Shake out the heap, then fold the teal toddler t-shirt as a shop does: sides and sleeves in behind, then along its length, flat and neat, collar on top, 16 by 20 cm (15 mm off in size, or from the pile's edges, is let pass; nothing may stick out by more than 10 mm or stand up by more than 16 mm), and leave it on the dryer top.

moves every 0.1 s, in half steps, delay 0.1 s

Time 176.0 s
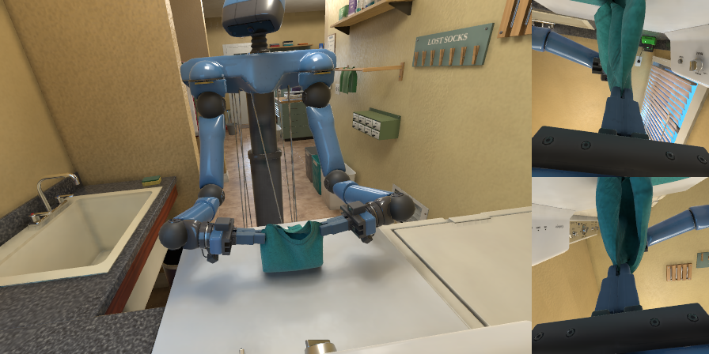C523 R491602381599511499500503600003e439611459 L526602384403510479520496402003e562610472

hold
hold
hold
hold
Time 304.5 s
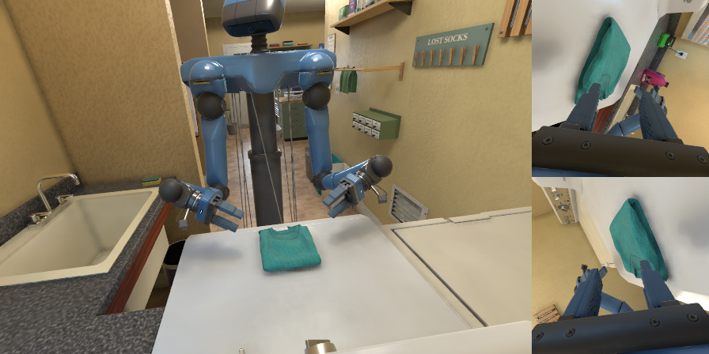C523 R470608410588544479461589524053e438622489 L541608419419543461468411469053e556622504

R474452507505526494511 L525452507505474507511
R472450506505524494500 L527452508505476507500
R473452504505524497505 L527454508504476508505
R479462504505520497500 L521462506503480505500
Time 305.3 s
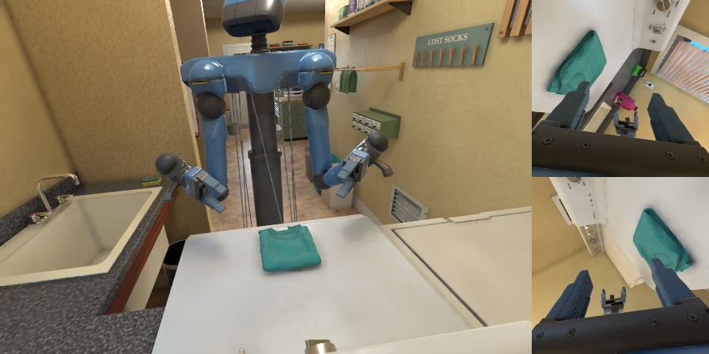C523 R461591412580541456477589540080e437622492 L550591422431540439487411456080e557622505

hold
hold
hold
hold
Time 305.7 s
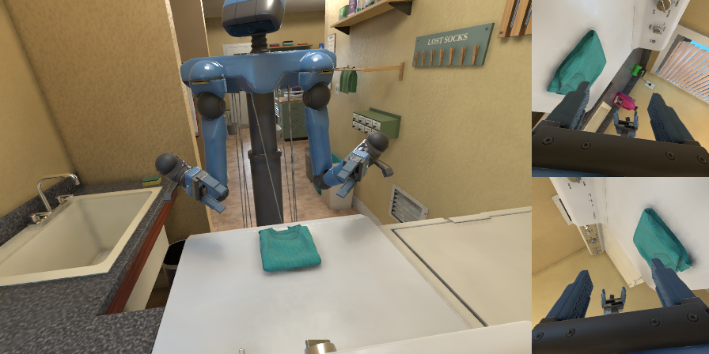C523 R461591412580541456477589540080e437622492 L550591422431540440487411456080e557622505

hold
hold
hold
hold
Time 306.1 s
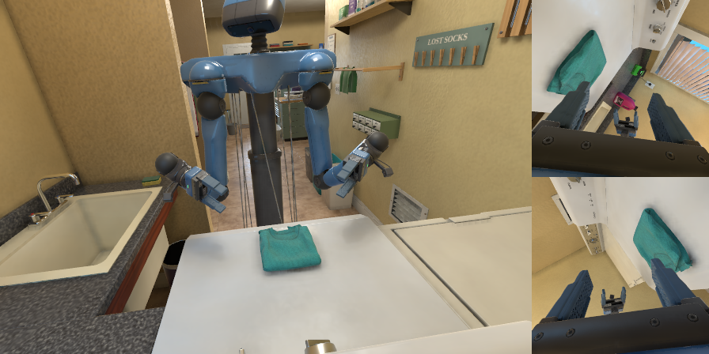C523 R461591412580541456476589540080e437622492 L550591422431540440487411456080e557622505

hold
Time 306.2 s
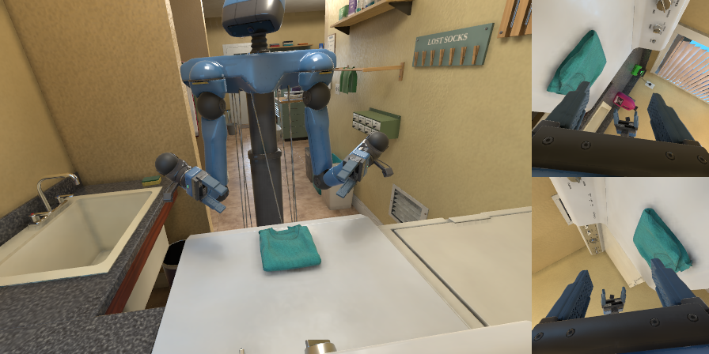C523 R461591412580541456476589540080e437622492 L550591422431540440487411456080e557622505

hold
hold
hold
hold
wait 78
done
